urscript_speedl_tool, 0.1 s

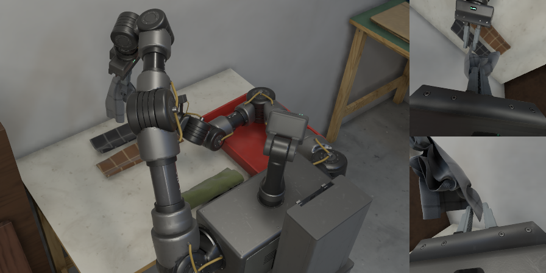R -178 1030 1227, -90 -21 39, 40 0 92, 23. L -198 890 1163, -13 95 28, -44 20 -88, 3. Base. Camera 1212, 2 69 72, 100 -3 0

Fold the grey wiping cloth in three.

speedl(in_tool([0.001, 0.001, -0.005, -0.02, 0.03, 0.00]), a=5) # right
rq_move(213) # right
speedl(in_tool([0.000, 0.000, 0.000, 0.00, 0.00, 0.00]), a=5) # left
rq_move(245) # left
set_base([0.000, 0.000, 0.00])
